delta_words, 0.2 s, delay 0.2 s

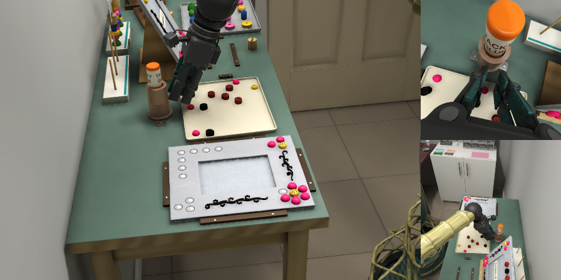R -109 641 1090, -41 91 -6, -13 0 99, 23. Camera 1510, -4 58 81, 100 6 0

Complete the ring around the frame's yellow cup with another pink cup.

R right 2 down 14 near 4 tipaway 0
